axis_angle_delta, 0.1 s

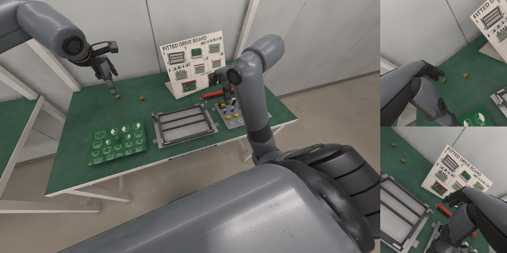R 451 -285 226, 0 0 -100, 100 0 0, 96, tips 17 -13 122, 29 106 124, 6 107 125, -18 107 121. L 598 99 276, 0 0 -100, -100 0 0, 96, tips 17 13 122, 29 -106 123, 6 -107 125, -13 -40 77. Base. Head -21 56. Camera 116 -26 578, 52 -20 -83, -36 -93 0

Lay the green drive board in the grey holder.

right position: 0.0 0.0 0.0
left position: 0.0 0.0 0.0; thumb: 0.0 0.0 0.0; ring: 0.0 0.1 -0.8
base: 0.0 0.0 0.0
head: 0.1 0.0
